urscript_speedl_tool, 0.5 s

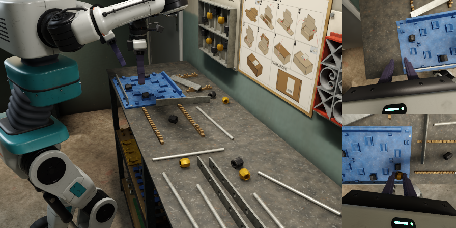R -130 453 1270, 0 100 -1, 15 -1 -99, 25. L -247 468 1565, 35 93 11, 29 0 -96, 36. Base. Camera 552, -1 43 90, 100 2 0

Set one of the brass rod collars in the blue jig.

speedl(in_tool([-0.035, -0.114, 0.074, 0.01, 0.00, -0.26]), a=5) # right
rq_move(254) # right
speedl(in_tool([0.000, 0.000, 0.000, 0.00, 0.00, 0.00]), a=5) # left
rq_move(184) # left
set_base([0.000, 0.000, 0.000])
